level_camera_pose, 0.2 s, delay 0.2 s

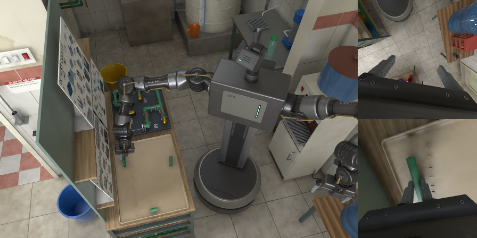R -393 1525 822, -25 97 -7, 94 26 24, 19. L 583 1151 430, 0 100 0, 92 0 -38, 110. Camera 1549, -3 81 59, 100 3 0
R402881456475597493594526524019 L646788357500600500592500462110

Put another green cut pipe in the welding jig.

R405868458476597492593525527009
